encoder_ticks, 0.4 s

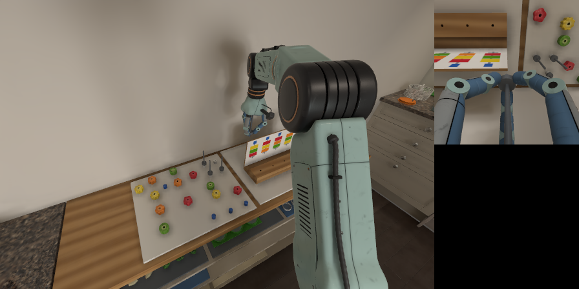R joints 24 27 72 3 76 -84, 519 -221 242, 0 1 -100, 51 86 1, 19, tips 0 -17 146, 16 9 146, -15 9 146. Torso joints 308. Base. Head -27 39. Camera 46 171 662, 69 -35 -63, -45 -89 0
2319,2359,2870,2078,2907,1096,19,0,-17,146,16,9,146,-15,9,146,308,0,0,2048,1741,2496

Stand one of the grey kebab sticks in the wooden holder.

2435,2354,2878,2084,2913,979,4,0,-9,142,5,3,140,-5,3,141,308,0,0,2048,1741,2497
